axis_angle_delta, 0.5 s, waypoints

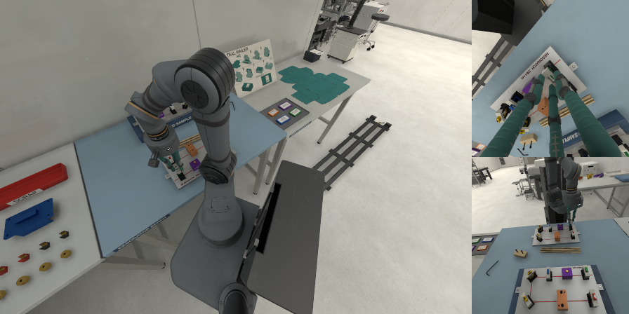R 334 -135 100, 1 0 -100, 50 87 0, 25. Base. Camera -33 101 667, 22 -54 -81, -92 -38 0

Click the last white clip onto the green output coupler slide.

position: 0.0 0.0 -1.2; rotation: -0.07 0.34 -0.94 0.8; gripper: 1.7
